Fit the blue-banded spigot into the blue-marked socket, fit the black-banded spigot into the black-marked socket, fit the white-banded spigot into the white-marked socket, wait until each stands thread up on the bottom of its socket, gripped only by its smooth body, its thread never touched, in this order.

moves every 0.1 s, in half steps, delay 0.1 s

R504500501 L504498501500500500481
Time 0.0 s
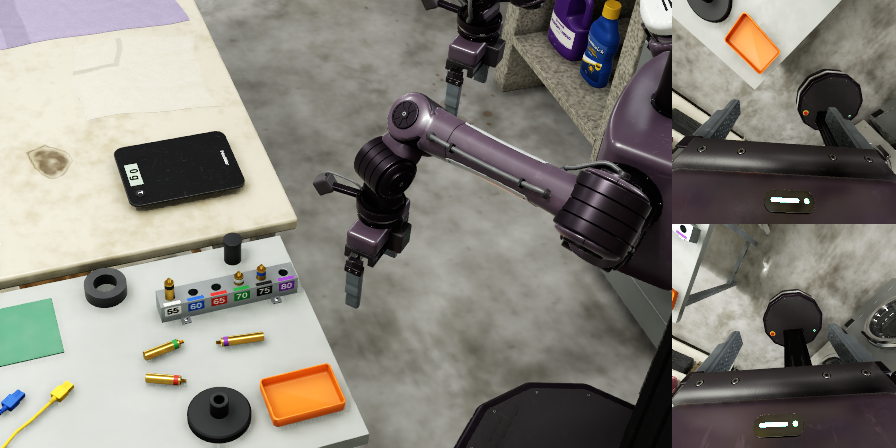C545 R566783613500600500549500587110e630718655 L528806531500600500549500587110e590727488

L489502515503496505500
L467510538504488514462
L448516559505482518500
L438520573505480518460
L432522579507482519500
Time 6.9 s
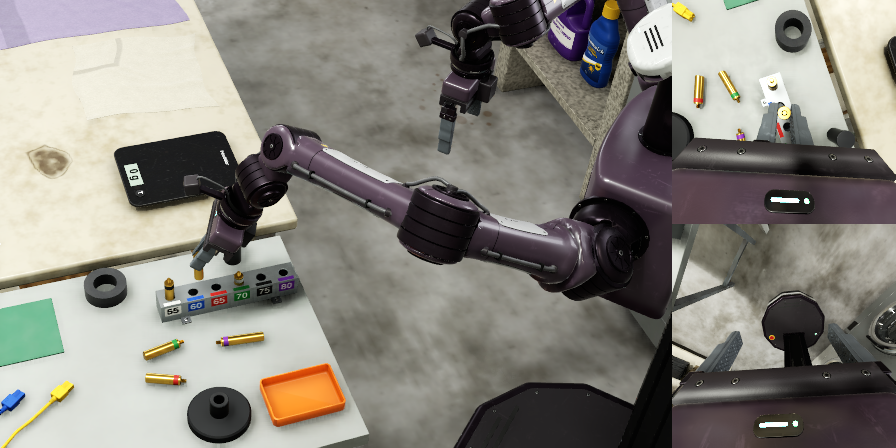C545 R566801613500600500549500587110e630735655 L459839567452588503507500600015e548762517

L498530499
L504516501
hold
hold
L504500501
L504504501
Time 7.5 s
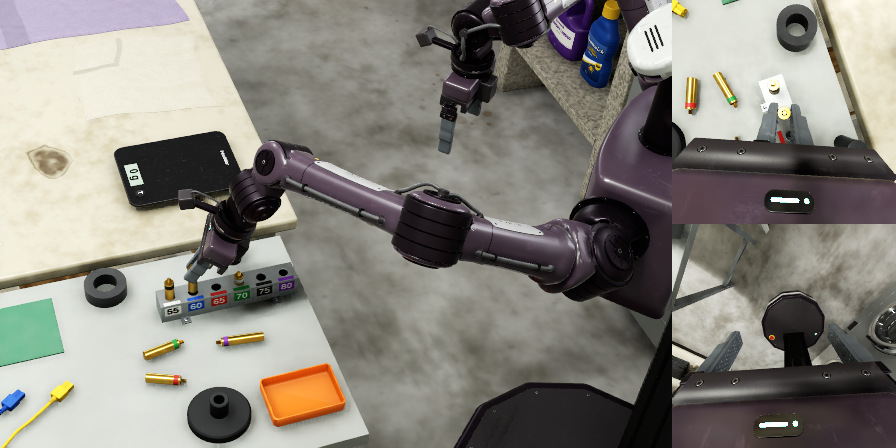C545 R566800613500600500549500587110e630735655 L456846567452588503507500600015e546765518

L502506499
L502508499
L504512501
L504518501
L504522501
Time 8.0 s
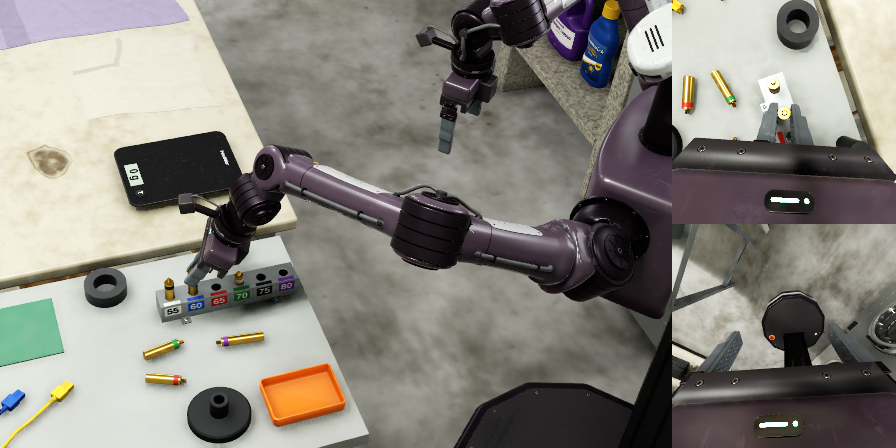C545 R566800613500600500549500587110e630735655 L456848567452588503507500600015e545767518

L504522501
L504518501
L504512501
hold
hold
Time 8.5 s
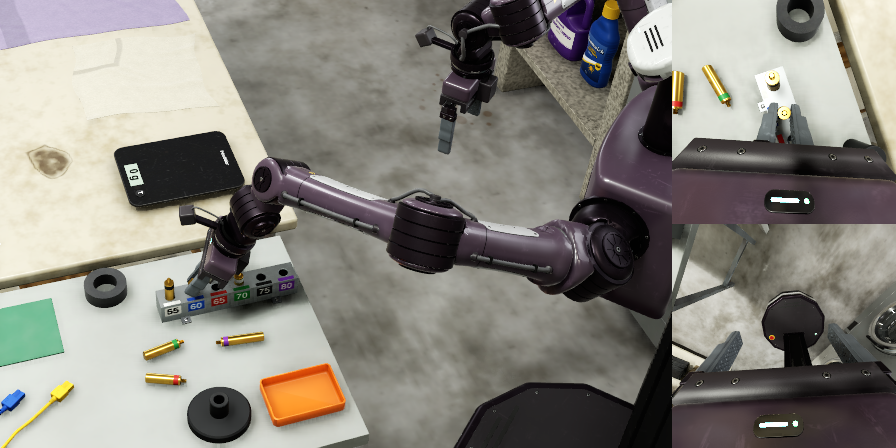C545 R566801613500600500549500587110e630735655 L456854567452588503507500600015e544769518

L504498501500500500515
hold
hold
hold
L502498499
hold
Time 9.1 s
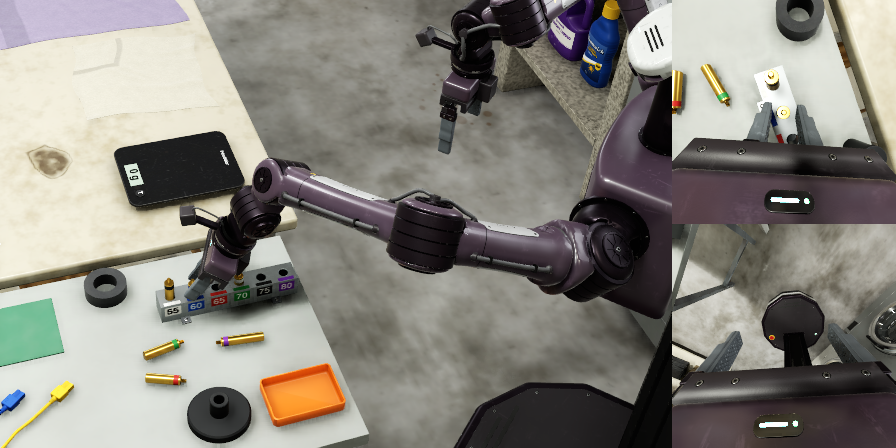C545 R566800613500600500549500587110e630735655 L456855567452588503507500600030e544769518

L502496499
L502486501
L502472501
L504458501
L502448501
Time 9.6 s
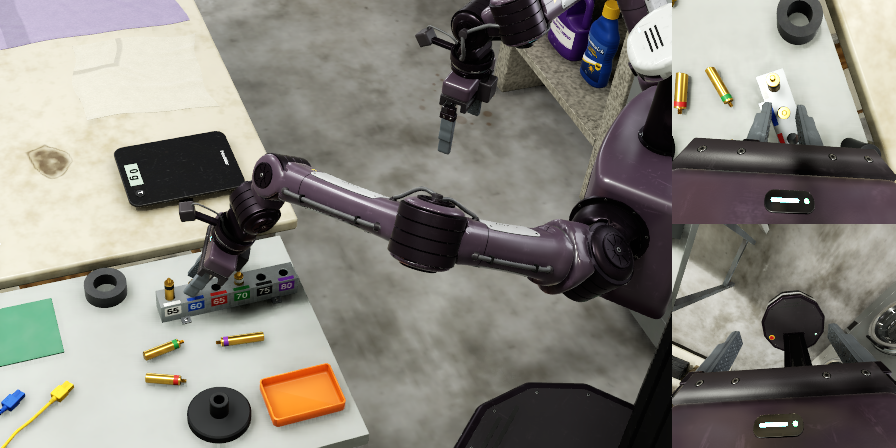C545 R566801613500600500549500587110e630735655 L456851567452588503507500600030e544768518

L494442498
L485444495
L470464489
L460486486
L468504488
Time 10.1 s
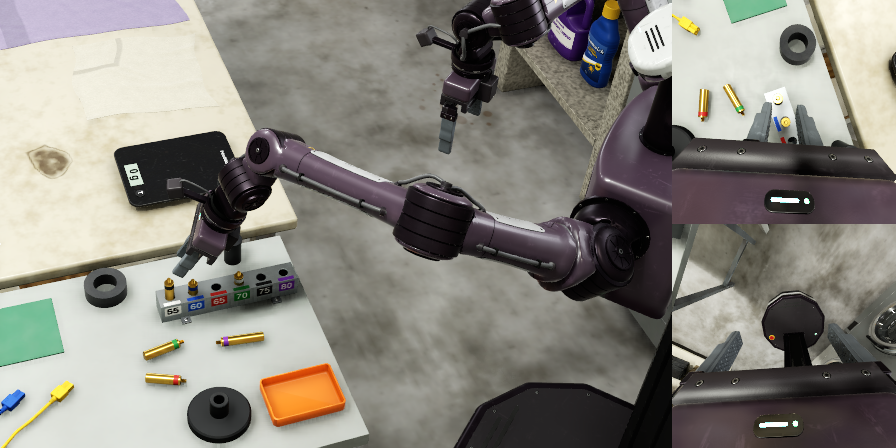C545 R567800613500600500549500587110e630735655 L451839565452588503507500600030e546764520

L481512492
L493508496
hold
hold
hold
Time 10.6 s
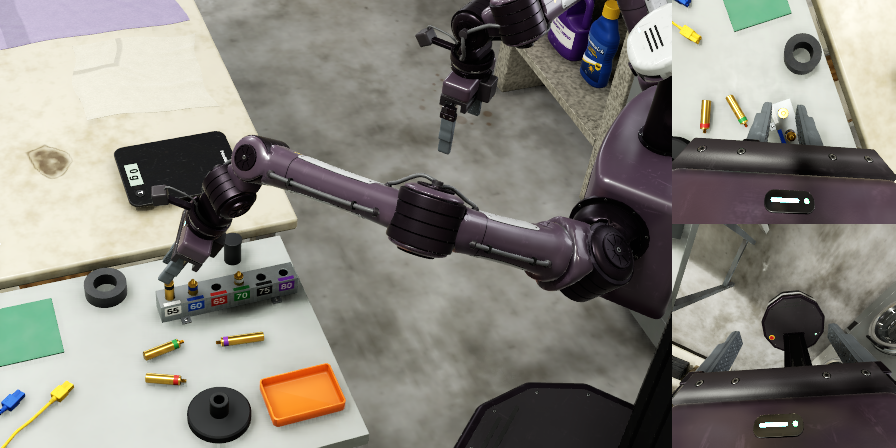C545 R566800613500600500549500587110e630735655 L447841563452588503507500600030e544766523

L504514501
L504532501
L502542501
L502542499
L504534499
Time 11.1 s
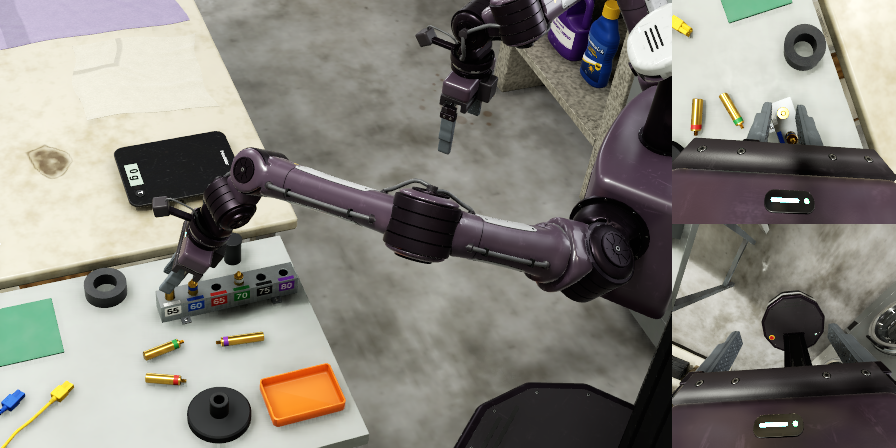C545 R566800613500600500549500587110e630735655 L447847563452588503507500600030e543769523

L504524501
L503514503
L504508501
hold
hold
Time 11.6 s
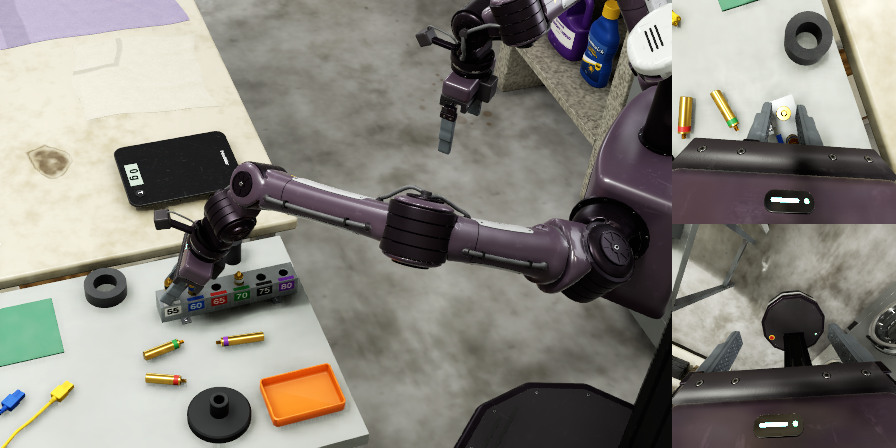C545 R566800613500600500549500587110e630735655 L447854563452588503507500600030e542771522

L502498501500500500470
hold
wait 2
L504496499
hold
hold
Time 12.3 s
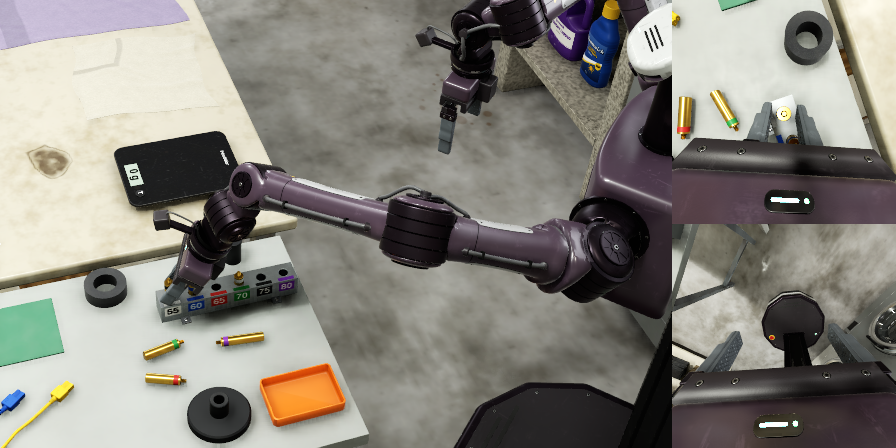C545 R566800613500600500549500587110e630735655 L447854563452588503507500600030e542771522

hold
hold
hold
hold
hold
L504484501
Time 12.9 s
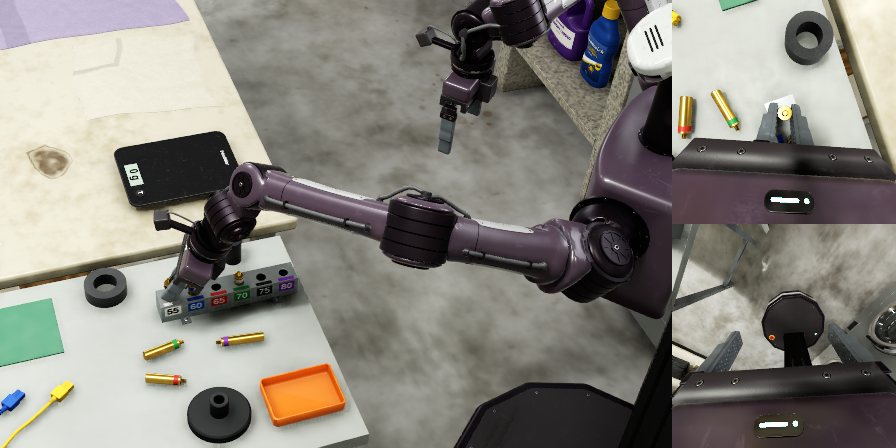C545 R566800613500600500549500587110e630735655 L447854563452588503507500600015e542771522

L504468501
L504448501
L506434502
L517430505
L533436510
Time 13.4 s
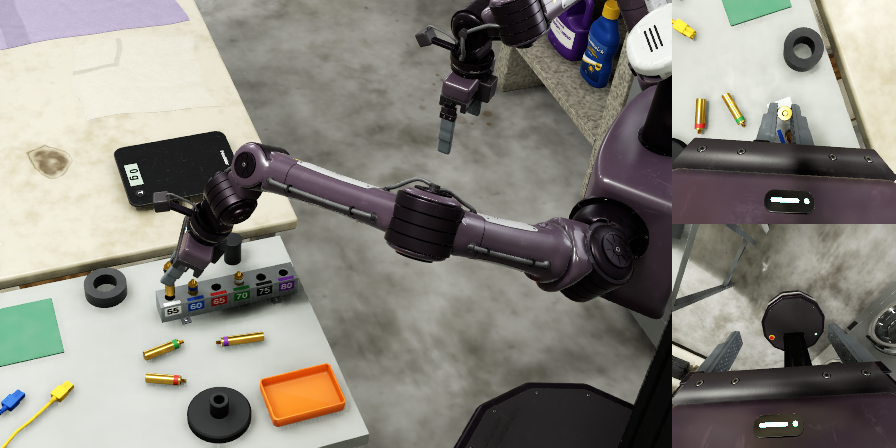C545 R566801613500600500549500587110e630735655 L447845563452588503507500600015e544767522

L559460520
L583484530
L594494533
L597498532
L595500531
